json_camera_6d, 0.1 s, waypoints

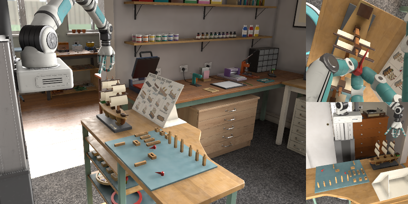R -295 -210 1769, -2 95 32, 100 1 3, 8, tips 0 -12 146, 98 -32 141, 7 10 146, -6 9 146, -96 -32 143. Base. Camera 703, 2 -95 -31
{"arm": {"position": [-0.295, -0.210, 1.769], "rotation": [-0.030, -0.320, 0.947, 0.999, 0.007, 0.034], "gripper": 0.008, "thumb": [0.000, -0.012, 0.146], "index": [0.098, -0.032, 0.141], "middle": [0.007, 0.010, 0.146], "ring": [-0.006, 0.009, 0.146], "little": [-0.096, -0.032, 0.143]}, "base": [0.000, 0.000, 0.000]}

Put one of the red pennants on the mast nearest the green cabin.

{"arm": {"position": [-0.296, -0.196, 1.776], "rotation": [-0.035, -0.328, 0.944, 0.999, 0.015, 0.042], "gripper": 0.000, "thumb": [0.000, 0.007, 0.133], "index": [0.099, -0.032, 0.141], "middle": [-0.002, -0.004, 0.136], "ring": [0.004, -0.007, 0.134], "little": [-0.100, -0.032, 0.140]}, "base": [0.000, 0.000, 0.000]}
